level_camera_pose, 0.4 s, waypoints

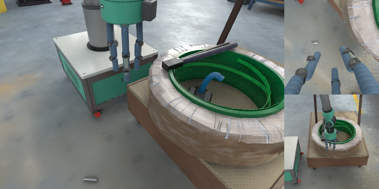R -39 266 410, -1 100 0, 82 0 58, 54. Camera 814, 1 66 75, 100 -2 0
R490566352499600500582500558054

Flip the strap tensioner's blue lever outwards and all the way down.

R513568365500600500581500559026
